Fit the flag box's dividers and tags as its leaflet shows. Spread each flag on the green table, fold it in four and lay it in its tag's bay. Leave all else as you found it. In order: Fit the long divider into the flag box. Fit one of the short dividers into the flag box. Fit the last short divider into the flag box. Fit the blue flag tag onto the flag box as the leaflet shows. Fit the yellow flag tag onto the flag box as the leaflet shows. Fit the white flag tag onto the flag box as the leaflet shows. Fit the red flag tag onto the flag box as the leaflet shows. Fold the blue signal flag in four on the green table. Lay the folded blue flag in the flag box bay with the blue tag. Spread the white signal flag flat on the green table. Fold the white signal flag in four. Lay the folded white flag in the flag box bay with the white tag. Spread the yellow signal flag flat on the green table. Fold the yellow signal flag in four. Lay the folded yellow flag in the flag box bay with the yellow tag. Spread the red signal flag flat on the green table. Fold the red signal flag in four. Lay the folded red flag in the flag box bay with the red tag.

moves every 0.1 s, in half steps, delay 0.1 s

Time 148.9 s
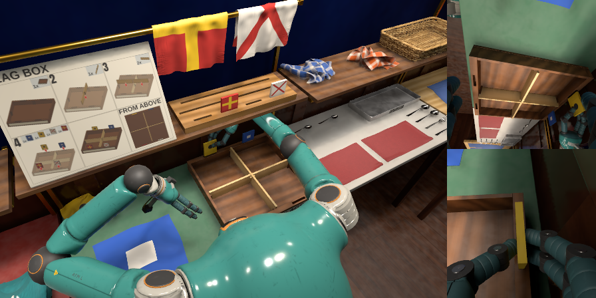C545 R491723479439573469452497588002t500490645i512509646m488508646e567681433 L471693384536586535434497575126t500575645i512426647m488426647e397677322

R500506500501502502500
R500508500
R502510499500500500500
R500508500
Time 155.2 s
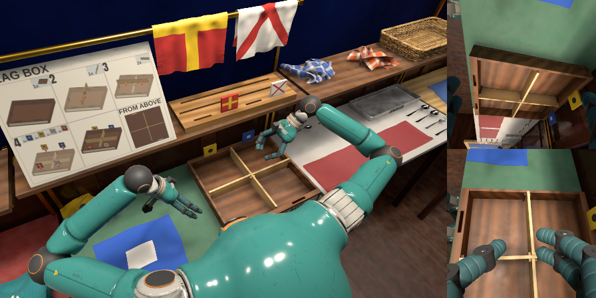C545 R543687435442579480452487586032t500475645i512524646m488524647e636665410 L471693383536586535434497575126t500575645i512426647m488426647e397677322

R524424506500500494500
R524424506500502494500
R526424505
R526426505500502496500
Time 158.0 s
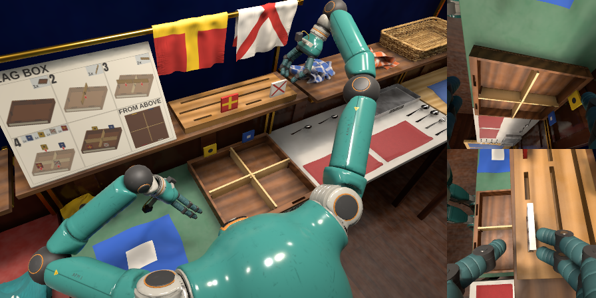C545 R560631474452584474453500588032t500475645i512524646m488524647e594609419 L471692384536586535434496575126t500575645i512426647m488426647e397677322

R492516512
R496506506
hold
hold
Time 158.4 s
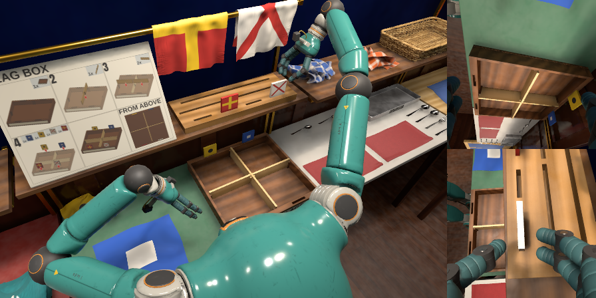C545 R559632475452584475453500588032t500475645i512524646m488524647e592610421 L471693384536586535434497575126t500575645i512426647m488426647e397677322

R497506499t500501500
R494510496t500505499i500496499m500495499
R493514494t500502500i500497500m500497500
R493518492t500505499i500496499m500495499e531502492
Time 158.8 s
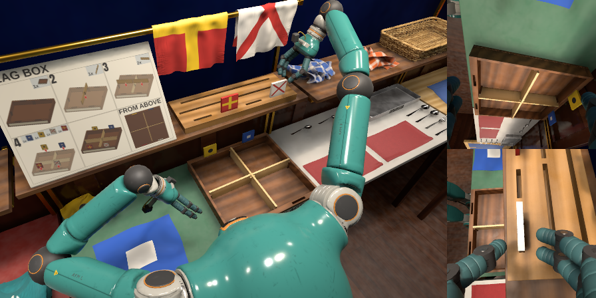C545 R558634475452584474453500588028t500477645i512522646m488522646e595610419 L471693384536586535434497575126t500575645i512426647m488426647e397677322

R488520492t500512496i500491497m500490497e530506495
R489520494t500501500i500499500m500498500e526506494
R487522494t500496502i500502502m500504501e520506497
R489518494m500506502e518506497
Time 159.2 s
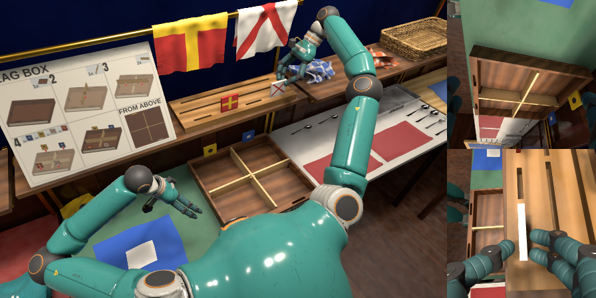C545 R556638473453584475453500588017t500483643i512518645m488516645e601611418 L471693384536586535434497575126t500575645i512426647m488426647e397677322

R492516495e515508501
R494510496i500501500e511504500
Re506502500
hold
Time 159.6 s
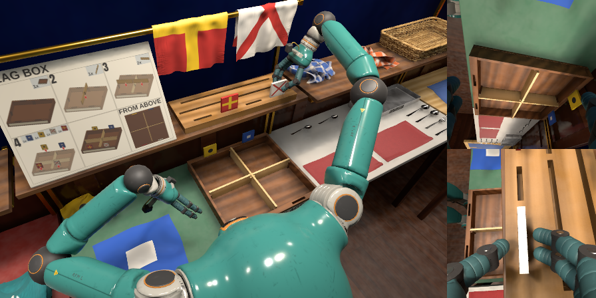C545 R554641472452584475453500588026t500478645i512521647m488521647e603612418 L471693384536586535434497575126t500575645i512426647m488426647e397677322

hold
Rt500504500i500496500m500496500
Rt500505500i500495500m500495500
Rt500505500i500495500m500495500
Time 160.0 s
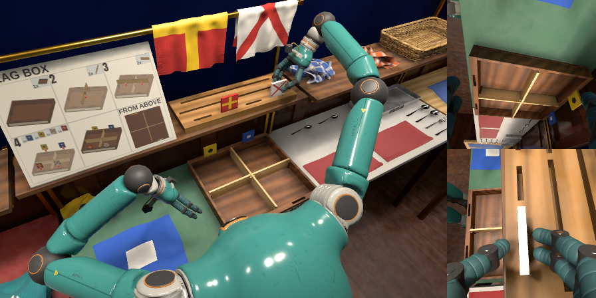C545 R554641472452584475453500588020t500481645i512518647m488518647e603612418 L471693384536586535434497575126t500575645i512426647m488426647e397677322

Rt500505500i500495500m500495500
Rt500505500i500495500m500495500
Rt500505500i500495500m500495500
Rt500505500i500495500m500495500
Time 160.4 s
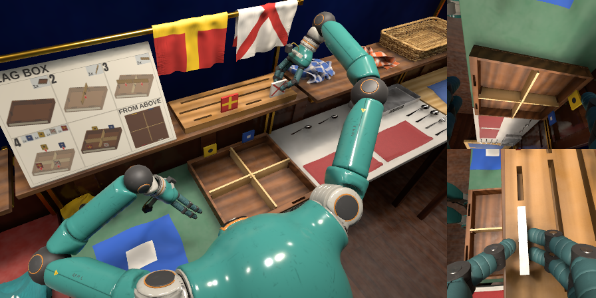C545 R554641472452584475453500588009t500487645i512512647m488512647e603612418 L471693384536586535434497575126t500575645i512426647m488426647e397677322

Rt500505500i500495500m500494500
Rt500501500i500499500m500499500
Rt500510495i500492496m500492496
Rt500520489i500484492m500484492
Rt500527483i500479489m500478488
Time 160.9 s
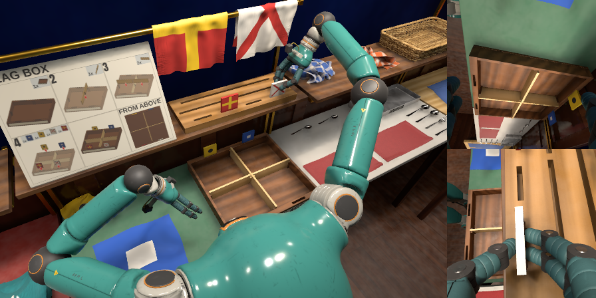C545 R554641472452584475453500588003t500490645i512510646m488510647e603612418 L471693384536586535434497575126t500575645i512426647m488426647e397677322

R500500500t500526484m500479489
Ri500479489m500479489
hold
hold
R499482498
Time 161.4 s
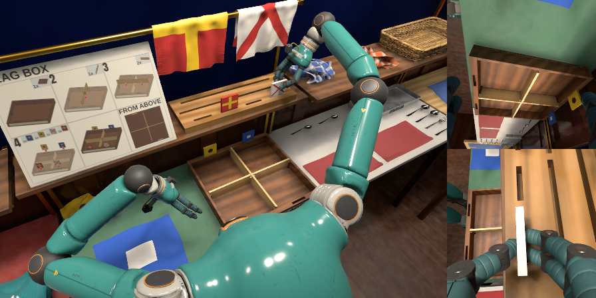C545 R554641472452584475453500588002t500491645i512509646m488510646e603612418 L471693384536586535434497575126t500575645i512426647m488426647e397677322

R498464494e489500504
R503460480501500502500e512502498
R510470464503500501500e542504482
R518478442506498504500e576512469
